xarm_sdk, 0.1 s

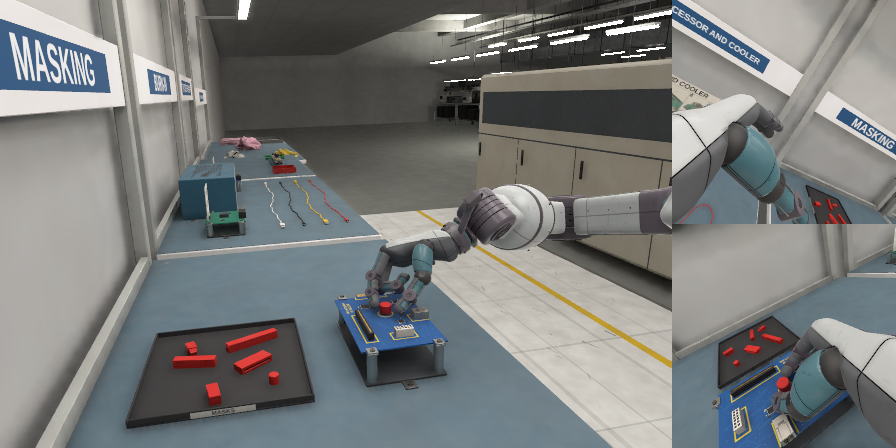R 603 -523 75, 65 40 -64, 52 -85 0, 14, tips 22 35 153, 23 85 154, 9 54 87. L 713 39 357, 18 -92 -34, -96 -10 -26, 119, tips 21 13 152, 30 -130 154, 6 -130 154. Base. Camera 1048 144 434, -44 -86 -26, -88 47 -3
right.set_servo_cartesian([602.9, -523.4, 75.1, 179.6, -50.0, 31.8])
right.set_gripper_position(99)
right.move_thumb(21.7, 35.2, 152.9)
right.move_index(23.1, 84.5, 154.3)
right.move_middle(8.9, 54.2, 86.8)
left.set_servo_cartesian([713.1, 39.0, 357.2, -143.0, -64.6, -118.5])
left.set_gripper_position(850)
left.move_thumb(21.3, 13.5, 151.9)
left.move_index(29.9, -129.5, 153.6)
left.move_middle(5.8, -130.1, 154.5)
base.move(0.0, 0.0, 0.0)

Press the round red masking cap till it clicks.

right.set_servo_cartesian([602.9, -523.4, 80.1, 179.6, -50.0, 31.8])
right.set_gripper_position(140)
right.move_thumb(21.7, 30.3, 152.9)
right.move_index(22.1, 87.0, 154.3)
right.move_middle(8.9, 54.3, 90.9)
left.set_servo_cartesian([713.2, 39.0, 357.1, -143.0, -64.6, -118.5])
